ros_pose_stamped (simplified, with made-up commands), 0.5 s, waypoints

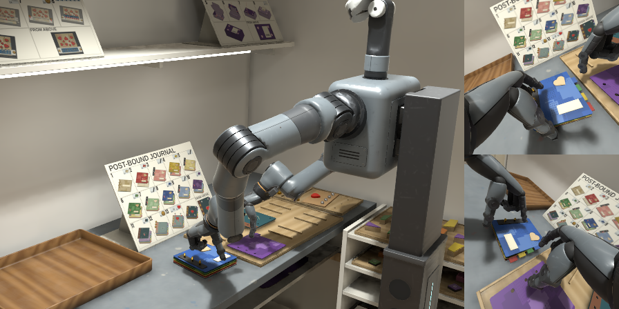R 417 96 80, -4 17 -98, 89 46 5, 45, tips 17 4 124, 27 88 125, 6 44 75, -13 40 67. L 423 245 66, -1 -26 -97, -100 -1 1, 63, tips 17 7 124, 28 -100 125, 6 -44 75, -13 -40 66. Base. Camera -516 1480 806, 55 -79 -27, -82 -58 3
right_pose: {position: {x: 0.4167, y: 0.0955, z: 0.0796}, orientation: {x: -0.516, y: -0.852, z: -0.065, w: 0.061}}
right_gripper: {position: 0.0454}
right_thumb: {thumb_x: 0.0166, thumb_y: 0.0041, thumb_z: 0.1237}
right_index: {index_x: 0.0273, index_y: 0.0882, index_z: 0.1251}
right_middle: {middle_x: 0.0056, middle_y: 0.0437, middle_z: 0.0746}
right_ring: {ring_x: -0.0131, ring_y: 0.0404, ring_z: 0.0666}
left_pose: {position: {x: 0.4226, y: 0.2453, z: 0.0655}, orientation: {x: 0.704, y: -0.698, z: 0.087, w: 0.095}}
left_gripper: {position: 0.0626}
left_thumb: {thumb_x: 0.0166, thumb_y: 0.0071, thumb_z: 0.1236}
left_index: {index_x: 0.0285, index_y: -0.1004, index_z: 0.1253}
left_middle: {middle_x: 0.0056, middle_y: -0.0438, middle_z: 0.0748}
left_ring: {ring_x: -0.0131, ring_y: -0.0404, ring_z: 0.0665}
base: {forward: 0.0000, left: 0.0000, turn_left: 0.000}

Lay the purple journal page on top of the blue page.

right_pose: {position: {x: 0.3635, y: -0.0400, z: 0.0717}, orientation: {x: -0.745, y: -0.654, z: -0.099, w: 0.091}}
right_gripper: {position: 0.0452}
right_thumb: {thumb_x: 0.0167, thumb_y: 0.0041, thumb_z: 0.1237}
right_index: {index_x: 0.0269, index_y: 0.0879, index_z: 0.1250}
right_middle: {middle_x: 0.0056, middle_y: 0.0444, middle_z: 0.0746}
right_ring: {ring_x: -0.0134, ring_y: 0.0397, ring_z: 0.0659}
left_pose: {position: {x: 0.3846, y: 0.1305, z: 0.0638}, orientation: {x: 0.712, y: -0.690, z: 0.088, w: 0.094}}
left_gripper: {position: 0.0625}
left_thumb: {thumb_x: 0.0167, thumb_y: 0.0070, thumb_z: 0.1236}
left_index: {index_x: 0.0284, index_y: -0.1027, index_z: 0.1245}
left_middle: {middle_x: 0.0056, middle_y: -0.0438, middle_z: 0.0749}
left_ring: {ring_x: -0.0131, ring_y: -0.0404, ring_z: 0.0659}
